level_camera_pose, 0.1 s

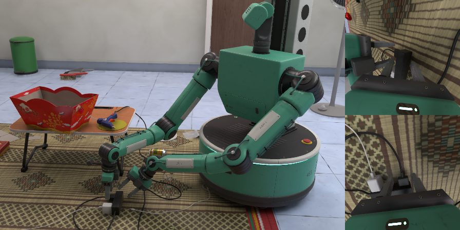R -282 919 1415, -6 100 1, 1 -1 100, 52. L -204 905 1408, -70 72 5, 72 70 -4, 47. Camera 968, 0 35 94, 100 -1 0
R430730604494600501501499600052 L449726602430572505572570496047

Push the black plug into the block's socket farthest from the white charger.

R425723604494600501501499600057 L454720602430572505571570496057
